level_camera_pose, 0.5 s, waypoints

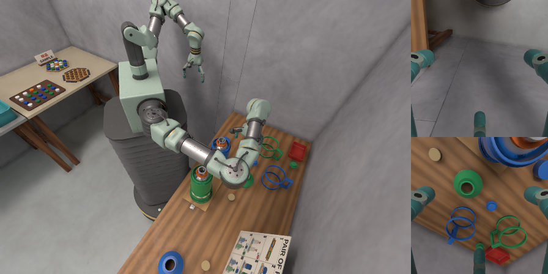R 232 732 550, 0 100 0, 37 0 93, 120, tips 0 -68 147, 59 34 146, -59 34 147. L -34 677 1046, 0 100 0, -99 0 -16, 120, tips 0 68 147, 59 -34 147, -59 -34 147. Base. Camera 1025, 3 78 63, 100 -4 0
R558683387500600500537500593120t500500500i500500500m500500500 L492669511500600500401500484120t500500500i500500500m500500500 B500500500

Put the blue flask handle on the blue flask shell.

R558683387500600500537500593121i501500500m499500500 L492669511500600500401500485120m499500500 B504498623
